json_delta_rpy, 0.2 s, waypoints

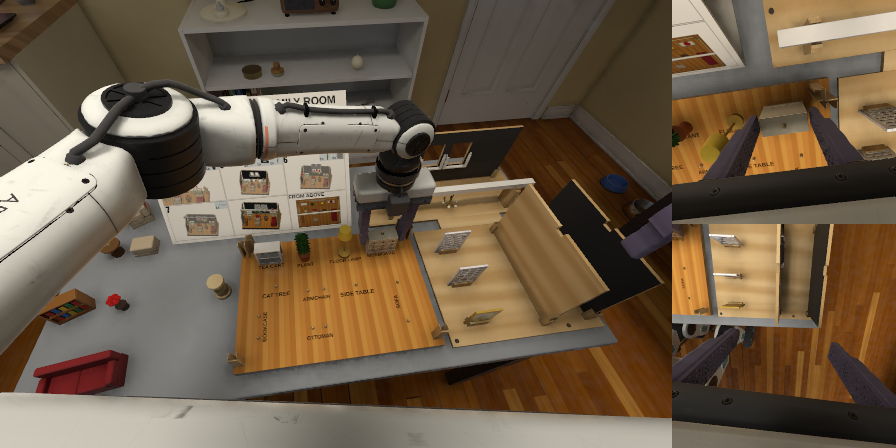R 330 -410 287, 0 0 -100, 5 -100 0, 128. L 477 -84 68, -1 0 -100, 17 -99 0, 70. Base. Head 2 54. Camera 143 2 566, 59 2 -81, 3 -100 0

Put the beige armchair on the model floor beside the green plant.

{"right": {"position": {"x": -0.3, "y": 0.4, "z": 0.0}}, "left": {"position": {"x": 0.0, "y": -0.2, "z": 31.9}, "rotation": {"roll": 0.0, "pitch": 0.1, "yaw": 0.0}}, "base": {"forward": 0.1, "left": 0.0, "turn_left": 0.0}}
